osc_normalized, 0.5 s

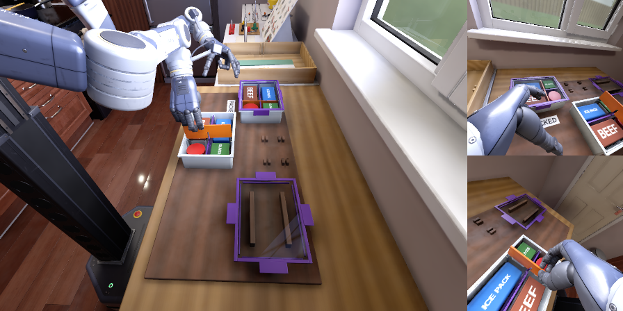R 400 69 120, 12 9 -99, 8 -99 -8, 0, tips 16 41 123, 21 56 123, 4 54 120, -10 40 66, -22 39 60. L 444 350 145, -2 -71 -70, -100 1 1, 96, tips 15 12 123, 23 -105 124, 6 -106 126, -10 -40 66, -21 -39 59. Base. Camera 529 -445 513, -4 70 -71, 100 3 -3

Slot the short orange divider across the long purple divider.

[-0.003, -0.001, -0.057, -0.002, 0.041, 0.001, 1.00, 0.000, 0.000, 0.000, 0.000, 0.000, 0.000, 0.000, 0.000, 0.000, 0.000, 0.000, 0.000, 0.000, 0.000, 0.000, 0.000, 0.000, 0.000, 0.000, 0.000, 0.000, -1.00, 0.000, 0.000, 0.000, 0.000, 0.000, 0.000, 0.000, 0.000, 0.000, 0.000, 0.000, 0.000, 0.000, 0.000, 0.000, 0.000, 0.000, 0.000]
